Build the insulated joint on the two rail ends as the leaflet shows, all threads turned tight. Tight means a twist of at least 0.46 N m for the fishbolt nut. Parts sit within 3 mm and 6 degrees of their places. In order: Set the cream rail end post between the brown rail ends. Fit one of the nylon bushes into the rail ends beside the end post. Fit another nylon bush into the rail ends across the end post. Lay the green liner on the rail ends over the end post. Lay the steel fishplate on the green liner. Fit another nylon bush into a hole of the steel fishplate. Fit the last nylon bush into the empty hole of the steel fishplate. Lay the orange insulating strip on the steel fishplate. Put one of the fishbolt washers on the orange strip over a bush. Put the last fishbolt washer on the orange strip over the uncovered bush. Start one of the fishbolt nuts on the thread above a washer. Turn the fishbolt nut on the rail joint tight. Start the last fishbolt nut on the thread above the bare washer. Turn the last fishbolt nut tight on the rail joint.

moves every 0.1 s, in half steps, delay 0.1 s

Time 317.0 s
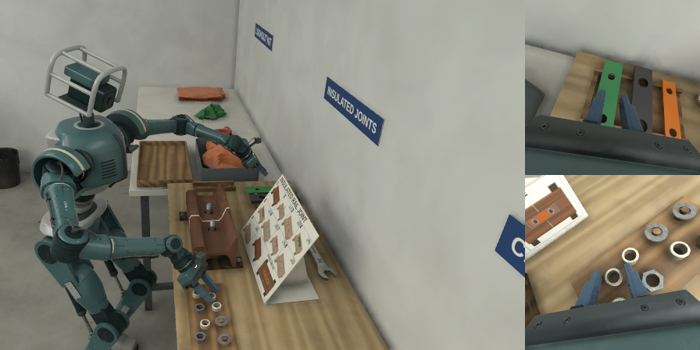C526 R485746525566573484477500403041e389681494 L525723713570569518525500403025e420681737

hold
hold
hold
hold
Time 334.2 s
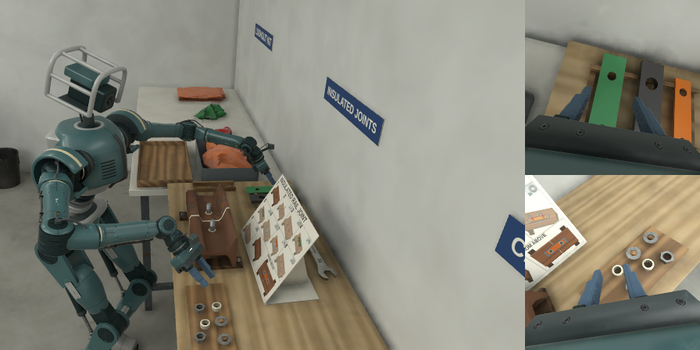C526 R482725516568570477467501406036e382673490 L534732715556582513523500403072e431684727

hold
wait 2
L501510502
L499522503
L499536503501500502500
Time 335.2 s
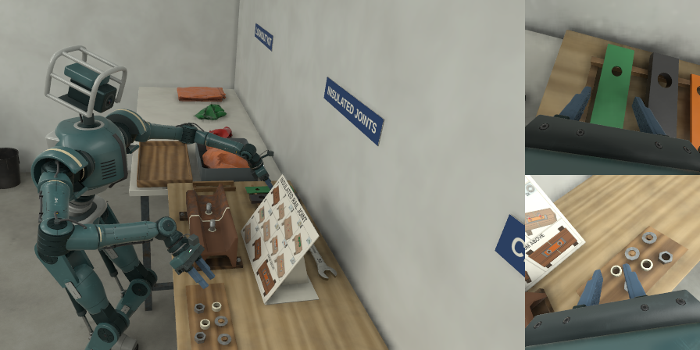C526 R482725517568570477467500406036e382673490 L534743716556582513523500403072e431688726

L500516500
hold
hold
L500498500500500500473
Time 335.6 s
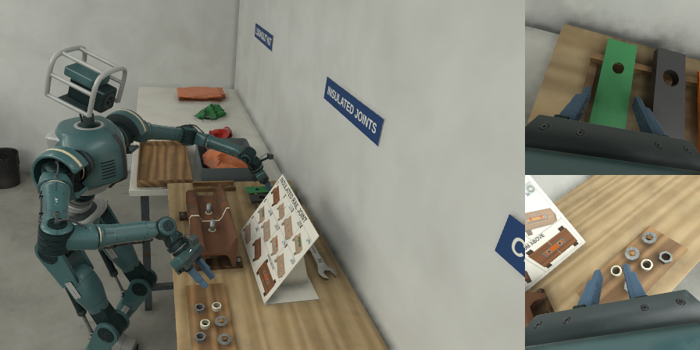C526 R482725517568570477467500406036e382673490 L534745716556582513523500403072e431689725

hold
hold
L500500500
hold
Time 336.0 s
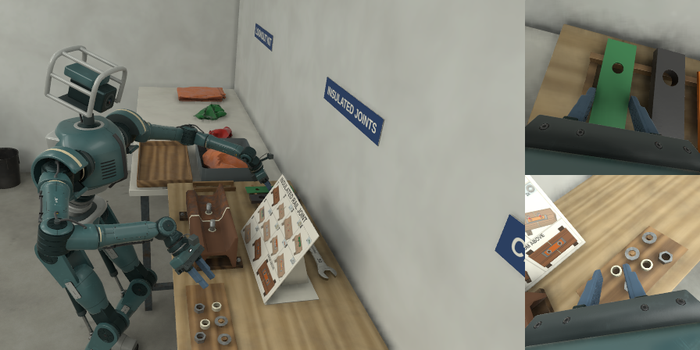C526 R482725517568570477467500406036e382673490 L534745716556582513523500403057e431689725

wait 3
L500490500
L497478499
L486458493500504500500
L471446485500510500500
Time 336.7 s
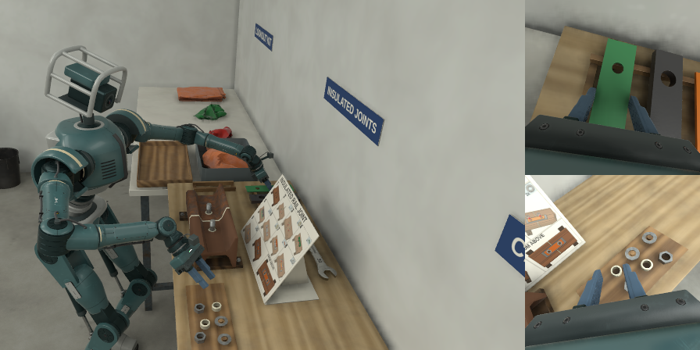C526 R482725517568570477467500406036e382673490 L533742716555582513523500403057e430687727

L450442472500518500500
L431446459500526500500
R500500500 L419450447500532500500
L416452437498536501500
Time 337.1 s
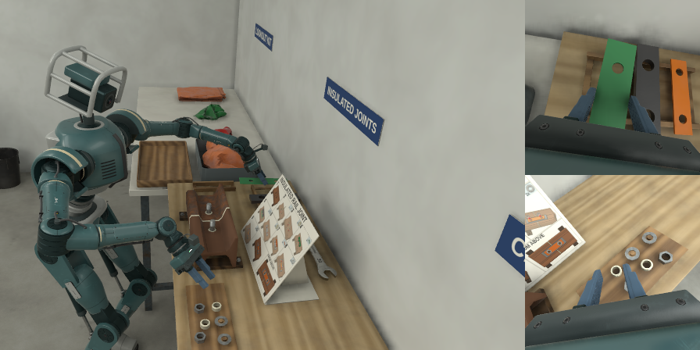C526 R482725517568570477467500406036e382673490 L521729709557582505507500400057e420681737

L418454432498538501500
L421452428500538500500
L426452424501538502500
L430452420499538503500
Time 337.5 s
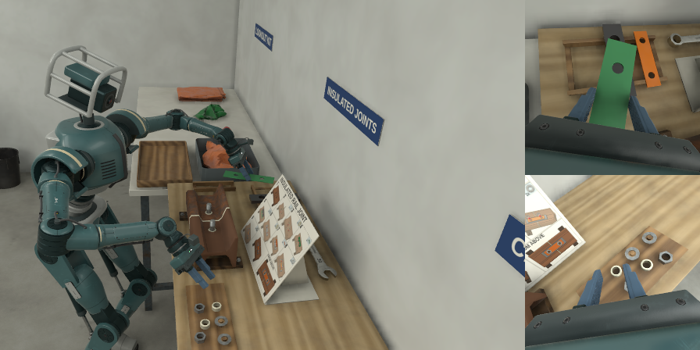C526 R482725517568570477467500406036e382673490 L504719694556582489480500402057e411676743

L435452415498538501500e494482505
L435456411500540500500
L439466405500540500500
L442476401498542501500
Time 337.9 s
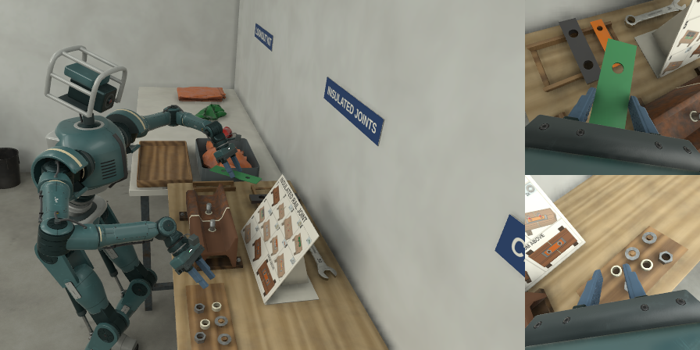C526 R482725517568570477467500406036e382673490 L490709675550582473453500412057e412674743

L448484396498542501500
L451492393500542500500
L456500390500542500500
L463502390500542500500
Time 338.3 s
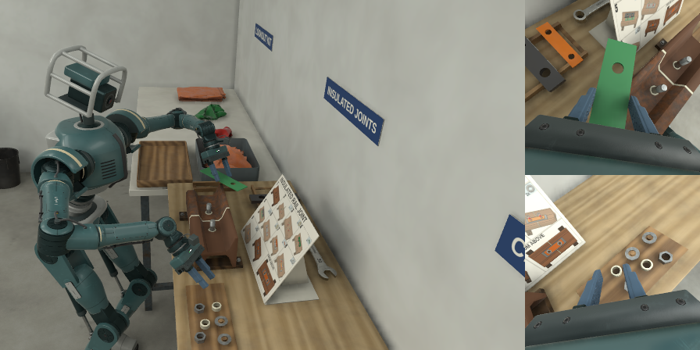C526 R482725517568570477467500406036e382673490 L479707652539582459428500431057e422677737

L471502388498542501500e566518441
L477502387498542501500e568512432
L486502388500540500500
L493504393499538498500
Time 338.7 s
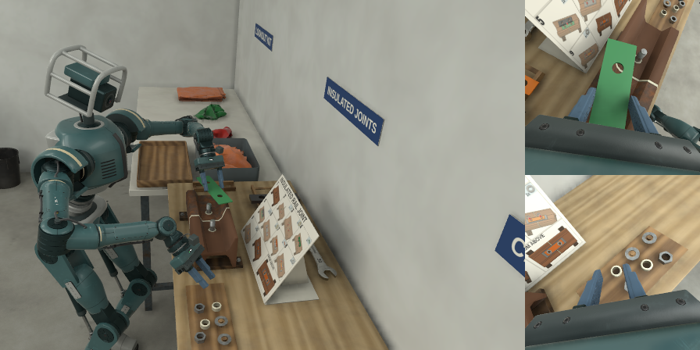C526 R482725517568570477467500406036e382673490 L473708628524582449410499457057e437681721

L498512413499530498500
L502520437498522501500
L502528466498512501500
L500530487
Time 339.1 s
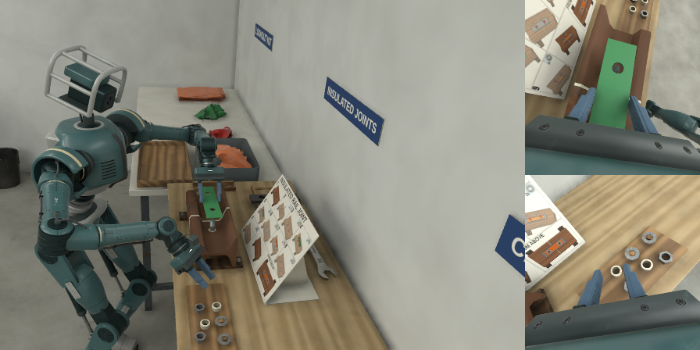C526 R482725516568570477467500406036e382673490 L473711610512582444403499476057e443684710

L501520497
L500510500
hold
hold
